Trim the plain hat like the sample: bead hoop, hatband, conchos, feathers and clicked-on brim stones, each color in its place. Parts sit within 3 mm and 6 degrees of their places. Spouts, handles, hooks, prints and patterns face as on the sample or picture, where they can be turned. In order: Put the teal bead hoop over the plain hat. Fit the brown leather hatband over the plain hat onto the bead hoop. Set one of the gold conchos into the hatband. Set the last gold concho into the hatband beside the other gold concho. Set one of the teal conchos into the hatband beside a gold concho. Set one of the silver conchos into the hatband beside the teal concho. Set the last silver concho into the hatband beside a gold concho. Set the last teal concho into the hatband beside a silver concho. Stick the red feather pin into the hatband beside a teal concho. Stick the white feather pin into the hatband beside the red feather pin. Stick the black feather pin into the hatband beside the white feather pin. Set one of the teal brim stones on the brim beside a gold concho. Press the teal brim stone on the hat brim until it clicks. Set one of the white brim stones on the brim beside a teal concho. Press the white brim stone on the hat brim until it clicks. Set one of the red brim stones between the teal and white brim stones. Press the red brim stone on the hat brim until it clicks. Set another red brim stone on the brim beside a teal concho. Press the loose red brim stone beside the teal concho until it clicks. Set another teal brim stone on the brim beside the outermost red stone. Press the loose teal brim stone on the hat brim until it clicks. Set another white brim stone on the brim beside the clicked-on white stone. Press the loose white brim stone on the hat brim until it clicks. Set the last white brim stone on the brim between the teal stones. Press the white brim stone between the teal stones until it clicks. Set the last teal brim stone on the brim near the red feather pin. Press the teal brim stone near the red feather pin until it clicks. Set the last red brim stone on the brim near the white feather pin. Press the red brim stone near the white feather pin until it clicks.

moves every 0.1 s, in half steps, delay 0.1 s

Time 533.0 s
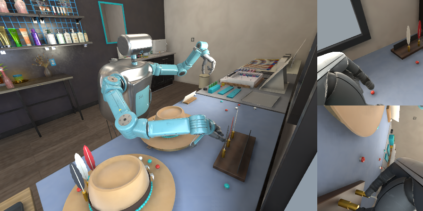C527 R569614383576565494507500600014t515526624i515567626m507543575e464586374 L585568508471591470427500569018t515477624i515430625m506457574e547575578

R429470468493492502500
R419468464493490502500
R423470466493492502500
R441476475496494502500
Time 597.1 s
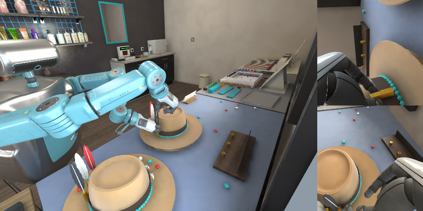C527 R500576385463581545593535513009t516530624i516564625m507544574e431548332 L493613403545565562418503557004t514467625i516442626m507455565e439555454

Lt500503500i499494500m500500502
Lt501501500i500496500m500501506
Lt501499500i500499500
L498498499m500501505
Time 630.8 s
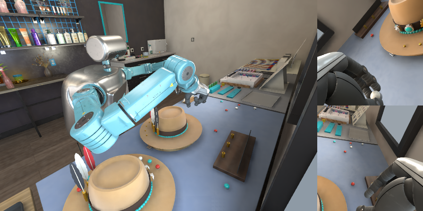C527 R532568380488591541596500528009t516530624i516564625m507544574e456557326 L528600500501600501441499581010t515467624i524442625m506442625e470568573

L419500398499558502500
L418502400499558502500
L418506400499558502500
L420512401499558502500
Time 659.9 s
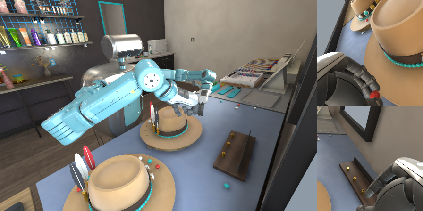C527 R520568362502591542600500494009t516530624i516564625m507544574e431557336 L556608436501600499545500589010t515466624i524441625m506441625e540573518

L429452557502558501500e502480524
L431460558502558501500e501486521
L431468558502558501500
L432492556502558501500
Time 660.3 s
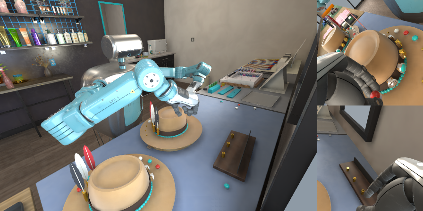C527 R520568362502591542600500494009t516530624i516564625m507544574e431557336 L541599448501600499578499563010t515466624i524441625m507441625e540570525

L434520553500554503500
L446548544502544504500
L465570529502528501500
L483572512502514501500e493530510
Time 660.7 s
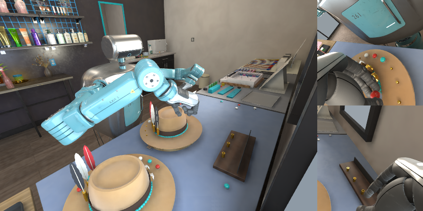C527 R520568362502591542600500494009t516530624i516564625m507544574e431557336 L529605459501600499595500532010t515466624i524441625m507441625e539574529

L494554505502506501500
L499532502
hold
hold
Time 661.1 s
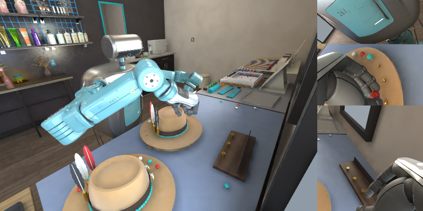C527 R520568362502591542600500494009t516530624i516564625m507544574e431557336 L527615460500600500596500528010t515466624i524441625m507441625e538579530

hold
L501510498
L503522500
L503524500
L500520500
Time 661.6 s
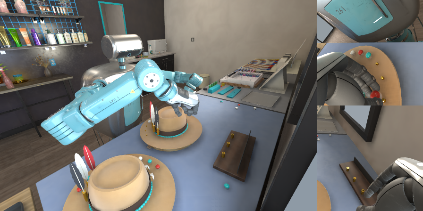C527 R520568362502591542600500494009t516530624i516564625m507544574e431557336 L528617460500600500596500528010t515466624i524441625m507441625e538580530

L500516500t500488496
L500514500
hold
hold
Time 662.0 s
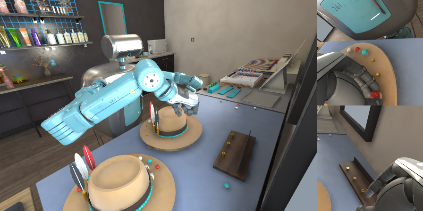C527 R520568362502591542600500494009t516530624i516564625m507544574e431557336 L528621460500600500596500528010t515466624i524441625m507441625e537582531

hold
L500500500t500494498i500503499m500503499
Lt501500500i500501500m500501500
Lt500501500i500499500m500499500
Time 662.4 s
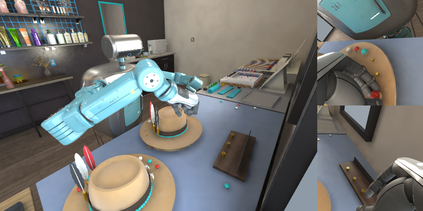C527 R520568362502591542600500494009t516530624i516564625m507544574e431557336 L528621460500600500596500528011t515467624i524441625m507441625e537582531

Lt500501500i500498500m500498500
Lt500501500i500497500m500497500
Lt500501500
Lt500501500
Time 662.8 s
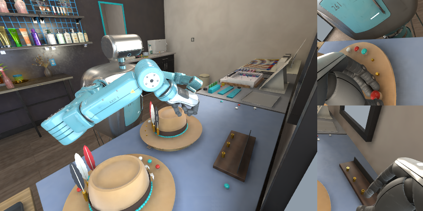C527 R520568362502591542600500494009t516530624i516564625m507544574e431557336 L528621460500600500596500528015t515468624i524438625m507438625e537582531

Lt500501500m500499500
L500494500t500501500i500499500
L498482499
L498478499
hold
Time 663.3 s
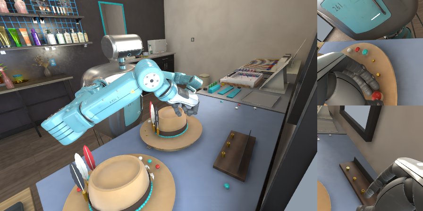C527 R520568362502591542600500494009t516530624i516564625m507544574e431557336 L528619460500600500596500528018t515469624i524437625m507437625e537581531

hold
L500500500
hold
Lt500495500i500505500m500505500
hold
Lt500495500i500505500m500505500
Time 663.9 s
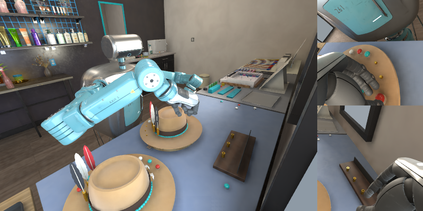C527 R520568362502591542600500494009t516530624i516564625m507544574e431557336 L528618460500600500596500528016t515469624i524438625m507438625e538581530

Lt500496500i500505500m500506500
Lt500496500i500505500m500506500
Lt500496500i500506500m500506500
Lt500496500i500505500m500504500
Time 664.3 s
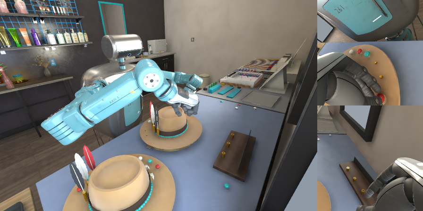C527 R520568362502591542600500494009t516530624i516564625m507544574e431557336 L528618460500600500596500528003t515463624i524444626m507445626e538581530

Lt500495500
L500504500t501493498i499504498m499504498
L500512500t502484494i497509497m499508496
L500520500t502481492i497510496m499510495
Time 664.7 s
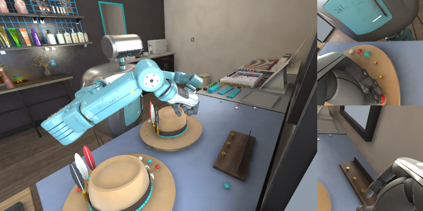C527 R520568362502591542600500494009t516530624i516564625m507544574e431557336 L528618460500600500596500528000t515458625i524449625m507449625e538581530

L500524500t502481492m499510495
L499526502t501487495i498507497m499507497
Lt500492497i498504498m499504498
Lt500495498i499503499m499502499
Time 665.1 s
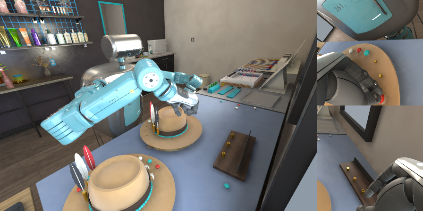C527 R520568362503591542600500494009t516530624i516564625m507544574e431557336 L528618459501600499596499529000t516457624i524450625m507452624e537581530

hold
L499526502
L499518502t500497499i499502499m500501500
L499502502t500505500i501495500m500493501
L505482504500498503500t499513501i501487500m500486501
L510460507499492502500t499514501i501486501m500484501
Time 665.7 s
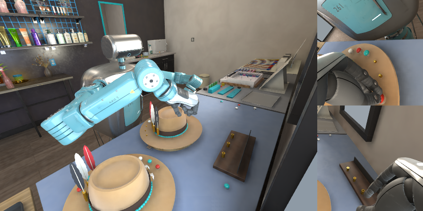C527 R520568362502591542600500494009t516530624i516564625m507544574e431557336 L528619459501600500596499528000t516459624i524449625m507451624e537581530

L525460517500480500500i499488500m500488501e501474526
L545482530500466500500e496480545
L562500537500454500500t500502500
L571506542500448500500
